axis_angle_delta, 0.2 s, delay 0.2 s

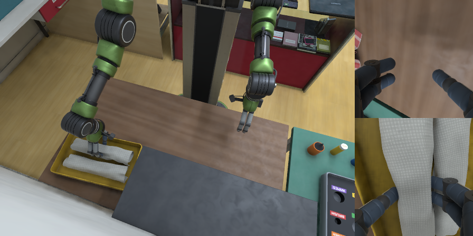R 555 -307 47, 29 1 -96, 96 5 29, 36, tips 0 -27 145, 12 27 147, -12 27 147. L 300 246 97, 44 0 -90, -90 1 -44, 49, tips 0 34 145, 12 -33 146, -12 -33 147. Base. Camera 763 120 902, -45 -16 -88, -29 96 -2

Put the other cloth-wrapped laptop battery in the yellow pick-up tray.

right position: 0.9 0.1 -1.2; rotation: 0.44 0.89 0.09 0.7; gripper: 2.2; thumb: 0.0 1.8 -0.5; index: 0.0 -1.5 -0.4; middle: 0.0 -1.4 -0.4
left gripper: 5.0; thumb: 0.0 0.0 0.0; index: 0.0 0.0 0.0
